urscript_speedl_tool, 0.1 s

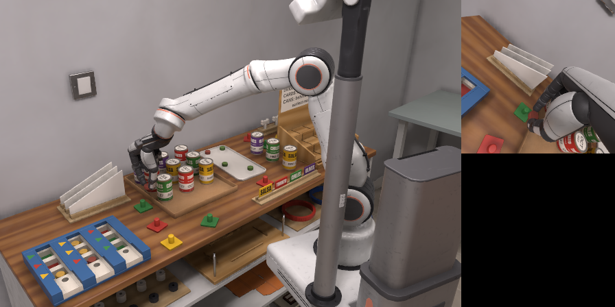R -271 700 1233, 3 100 0, -73 2 68, 6, tips 22 46 177, 22 86 179, 9 62 99, -14 58 88, -31 57 80. Base. Camera 820, 0 44 90, 100 0 0

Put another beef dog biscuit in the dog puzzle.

speedl(in_tool([0.257, -0.006, 0.075, -0.04, 0.02, 0.29]), a=5)
rq_move(255)
set_thumb([0.000, 0.000, 0.000])
set_index([0.000, 0.000, 0.000])
set_middle([0.000, 0.000, 0.000])
set_ring([0.000, 0.000, 0.000])
set_little([0.000, 0.000, 0.000])
set_base([0.000, 0.000, 0.00])
